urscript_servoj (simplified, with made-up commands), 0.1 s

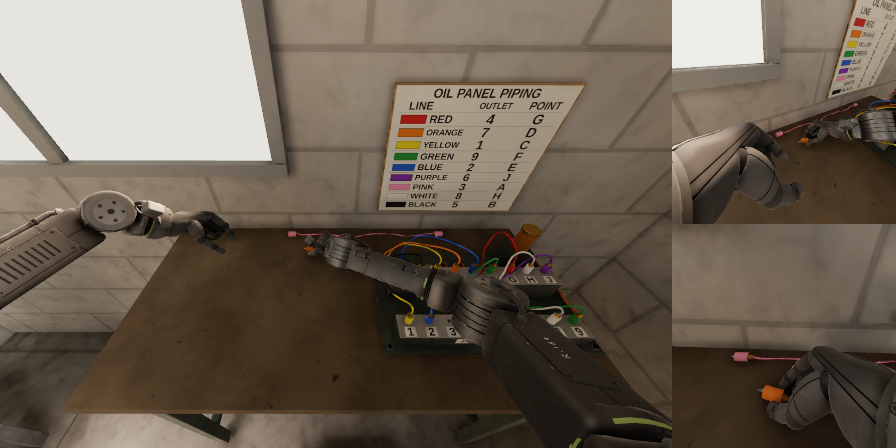R joints 59 12 -82 70 20 -42 110, 638 71 11, 18 61 -77, 96 -28 0, 8, tips 14 25 104, 13 54 105, 5 37 62, -8 34 55, -18 33 49. L joints 54 71 -53 103 105 -53 25, 507 246 177, -21 -62 -75, -97 20 11, 17, tips 13 -19 104, 13 -60 105, 5 -37 63, -9 -33 56, -18 -33 50. Torso joints 743. Base. Head 0 42. Camera 137 2 570, 74 0 -67, 0 -100 0
right: servoj([1.0335, 0.2134, -1.4289, 1.2221, 0.3451, -0.7386, 1.9135])
right: rq_move(229)
right: set_thumb([0.014, 0.025, 0.104])
right: set_index([0.013, 0.054, 0.105])
right: set_middle([0.005, 0.037, 0.062])
right: set_ring([-0.008, 0.034, 0.055])
right: set_little([-0.018, 0.033, 0.049])
left: servoj([0.9351, 1.2446, -0.9224, 1.8049, 1.8396, -0.9217, 0.4343])
left: rq_move(201)
left: set_thumb([0.013, -0.019, 0.104])
left: set_index([0.013, -0.060, 0.105])
left: set_middle([0.005, -0.037, 0.063])
left: set_ring([-0.009, -0.033, 0.056])
left: set_little([-0.018, -0.033, 0.050])
set_torso([0.743])
set_base([0.000, 0.000, 0.0000])
set_head([0.0009, 0.7331])

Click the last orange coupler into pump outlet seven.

right: servoj([1.0288, 0.2058, -1.4303, 1.2092, 0.3409, -0.7344, 1.9143])
right: rq_move(219)
right: set_thumb([0.013, 0.022, 0.105])
right: set_index([0.013, 0.057, 0.106])
right: set_ring([-0.008, 0.034, 0.056])
right: set_little([-0.018, 0.033, 0.050])
left: servoj([0.9353, 1.2414, -0.9224, 1.7984, 1.8414, -0.9240, 0.4306])
left: set_thumb([0.013, -0.018, 0.105])
left: set_index([0.013, -0.059, 0.105])
set_base([0.000, 0.000, 0.0003])
